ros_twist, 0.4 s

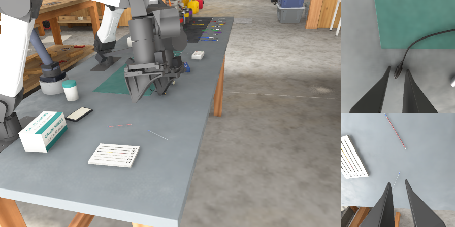R 400 -191 90, 13 -19 -97, -3 98 -20, 22. L 406 21 13, 17 -3 -98, 21 98 0, 24. Camera 666 -791 403, -24 84 -49, 97 25 -5

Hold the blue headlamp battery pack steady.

right_twist: {linear: {x: 0.001, y: 0.049, z: -0.018}, angular: {x: -0.04, y: -0.18, z: -0.06}}
right_gripper: {position: 0.022}
left_twist: {linear: {x: -0.005, y: 0.033, z: 0.042}, angular: {x: 0.05, y: 0.05, z: -0.11}}
left_gripper: {position: 0.024}
